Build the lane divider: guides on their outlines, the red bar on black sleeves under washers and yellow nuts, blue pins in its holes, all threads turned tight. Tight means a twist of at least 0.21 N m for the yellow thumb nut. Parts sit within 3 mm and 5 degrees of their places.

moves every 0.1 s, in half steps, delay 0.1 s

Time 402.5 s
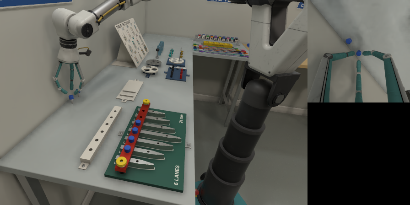C533 R413603424485599503522507403029t500479699i518511699m482511699e492498475

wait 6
R504496499
hold
hold
R502504500
R500514500
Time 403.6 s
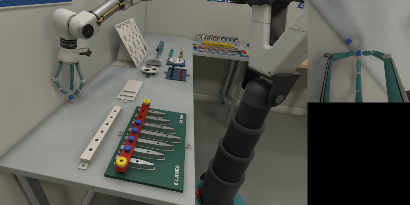C533 R413603424485599503522507403029t500479699i518511699m482511699e492498475

R498526499
R498532499e495514487
R498528499e495510487
R500518498499500502500
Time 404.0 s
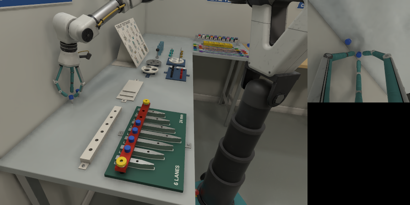C533 R412607424485599503522507403029t500479699i518511699m482511699e492500474

R500508500
hold
R502498500500500500500
hold
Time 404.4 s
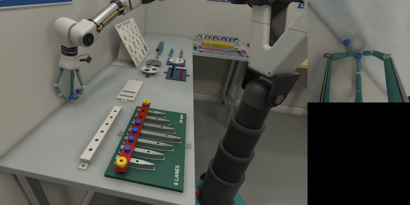C533 R412610424484599503522506403029t500479699i518511699m482511699e492501473

hold
Rt500503500i498499500m502499500
Rt500505500i496498500m504498500
Rm504498500
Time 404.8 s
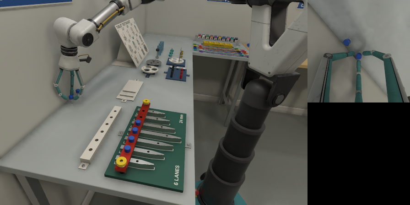C533 R412610424484599503522506403028t500479699i518510699m482510699e491501473

Rt500505500i496498500m504498500
Rt500504500i496498500m504497500
Rt500501500i499499500m501499500
Rt500504498i494496497m506496497
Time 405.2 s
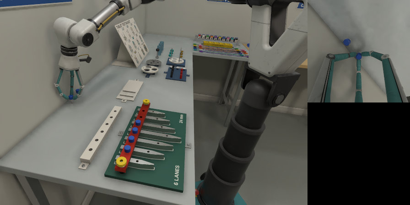C533 R412610424484599503522506403018t500485700i514508699m486508700e491501473

R504498499t500508496i489493495m511494495
Rt500510496i487493495m513493495
hold
hold
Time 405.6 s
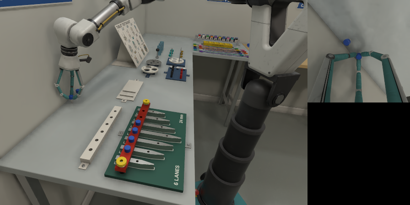C533 R412610424484599503522506403015t500486698i513507699m488507699e491501473

R504480499
R507458496
R522428489500506500500
R544410479500512500500
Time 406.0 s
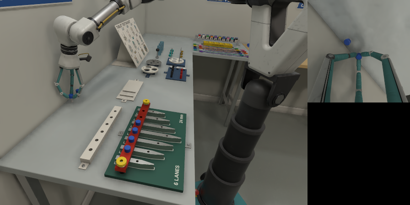C533 R412608424484599503522506403015t500487698i512507699m488507699e492500474

R577416468500520498500
R604438455500526498500e520470534
R621466447500532498500
R628484443501534498500
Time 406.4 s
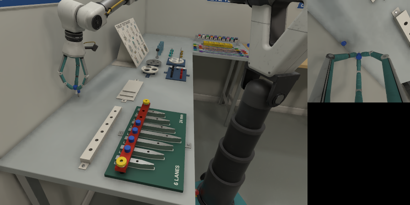C533 R423594420485599504512506401015t500487698i512507699m488507699e495494480

R630496443501534498500
R632498442500534498500
R632498442500534498500e497502497
R632498442500536498500
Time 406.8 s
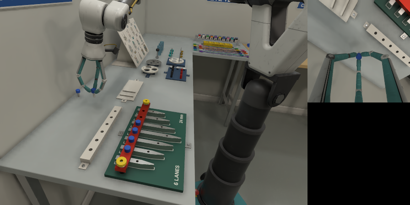C533 R446593410486599507491506401015t500487698i512507699m488507699e497494482

R630498441500536498500
R630496441500534498500
R630498443500534498500
R626502444502534500500
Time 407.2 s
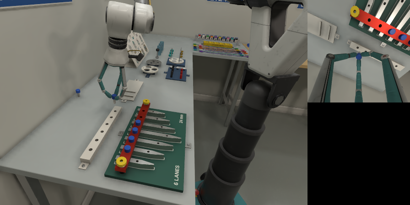C533 R469593400488599510471506405015t500487698i512507699m488507699e494495479

R612510451502530500500e476520452
R593518458500524500500e480520457
R563524473500516500500
R540528485500508498500
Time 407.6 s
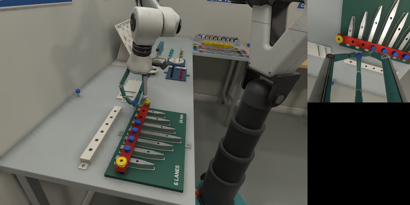C533 R489594392490599513454506412015t500487698i512507699m488507699e490498470

R517516494
hold
hold
R502500500
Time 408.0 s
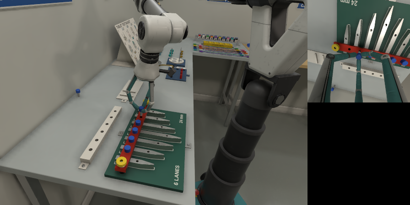C533 R494598390491599513451507413015t500487698i512507699m488507699e489501467

hold
hold
hold
hold
hold
